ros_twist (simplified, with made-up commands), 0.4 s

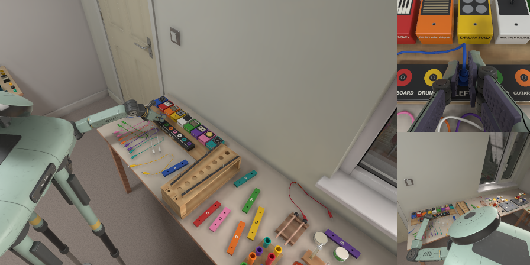R 789 -330 70, 51 -50 -70, -70 -72 0, 11. Base. Camera -392 -653 1108, 71 5 -70, 7 -100 -1

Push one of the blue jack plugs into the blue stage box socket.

twist: {linear: {x: -0.002, y: 0.001, z: -0.014}, angular: {x: 0.00, y: 0.00, z: 0.00}}
gripper: {position: 0.008}
cmd_vel: {linear: {x: 0.000, y: 0.000}, angular: {z: 0.000}}
